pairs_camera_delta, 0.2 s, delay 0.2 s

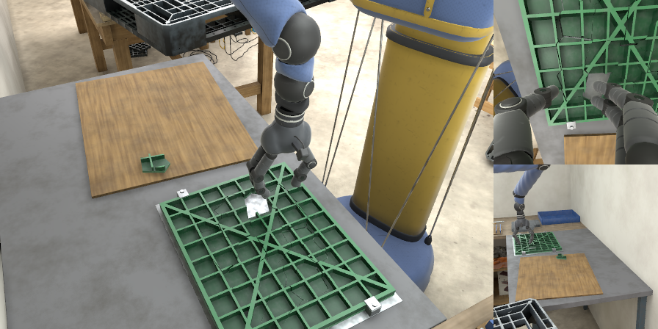R 77 43 1005, -6 77 64, -95 16 -28, 59, tips 0 -42 176, 15 40 178, -15 40 178. Base. Camera 754, 0 -76 -65

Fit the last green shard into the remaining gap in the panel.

position x=-32 y=-1 z=-13 rotation rx=-2.8 ry=-5.5 rz=+6.4 thumb thumb_x=+0 thumb_y=+0 thumb_z=+0 index index_x=+0 index_y=+1 index_z=+0 middle middle_x=+0 middle_y=+0 middle_z=+0 | base forward=+0 left=+0 turn_left=+0.0
